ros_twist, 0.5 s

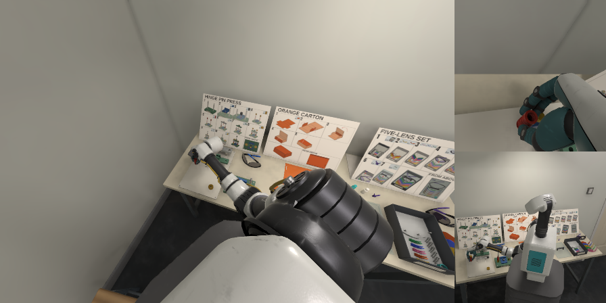R 544 -252 57, 2 26 -97, 100 -8 0, 11, tips 15 34 124, 24 60 126, 6 60 125, -10 42 56, -22 41 51. Base. Head -41 51. Camera 50 -54 763, 47 -42 -78, -66 -75 0

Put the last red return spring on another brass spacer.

twist: {linear: {x: -0.109, y: -0.041, z: 0.128}, angular: {x: 0.01, y: 0.00, z: -0.68}}
gripper: {position: 0.000}
thumb: {thumb_x: 0.000, thumb_y: 0.000, thumb_z: 0.000}
index: {index_x: 0.000, index_y: 0.000, index_z: 0.000}
middle: {middle_x: 0.000, middle_y: 0.000, middle_z: 0.000}
ring: {ring_x: 0.000, ring_y: 0.000, ring_z: 0.000}
little: {little_x: 0.000, little_y: 0.000, little_z: 0.000}
cmd_vel: {linear: {x: 0.000, y: 0.000}, angular: {z: 0.000}}
head: {pan: 0.00, tilt: 0.00}
